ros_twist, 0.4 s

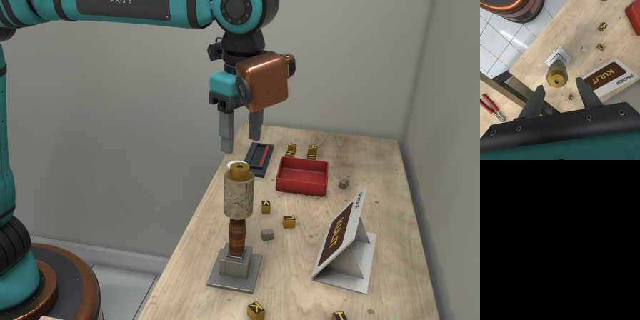R 637 -325 284, 0 1 -100, 78 63 1, 60. Camera 510 -1026 614, 16 87 -46, 99 -16 3

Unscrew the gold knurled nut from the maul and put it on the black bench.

twist: {linear: {x: 0.000, y: -0.008, z: 0.001}, angular: {x: 0.00, y: 0.01, z: -0.02}}
gripper: {position: 0.060}
